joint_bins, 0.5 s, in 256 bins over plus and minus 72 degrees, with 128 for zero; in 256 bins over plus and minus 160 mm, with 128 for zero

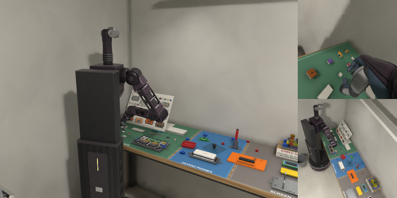R joints 8 37 -61 120 37 -54 -21, 242 4 32, 0 2 -100, 14 99 2, 11, tips 15 23 90, 14 56 92, 5 37 62, -8 34 56, -18 33 50. Torso joints 788. Base. Camera -1351 -612 754, 94 23 -27, 24 -97 1

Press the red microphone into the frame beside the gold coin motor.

122 103 133 112 105 126 142 36 128 128 128 128 128 128 128 128 128 128 128 128 128 128 128 128 128 128 128
